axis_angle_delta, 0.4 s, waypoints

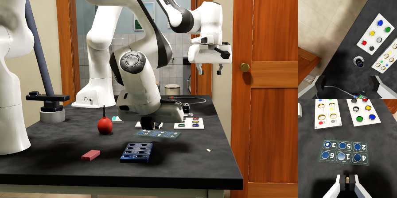R 498 -201 59, 0 65 -76, 100 0 1, 7. L 625 215 188, 0 -10 -100, -72 -69 7, 80. Camera 797 -1232 334, -29 94 -18, 96 29 -2

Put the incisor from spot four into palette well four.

right position: -3.8 -6.3 0.0; rotation: -0.05 0.03 -1.00 14.1; gripper: 0.8
left position: 0.0 0.0 0.1
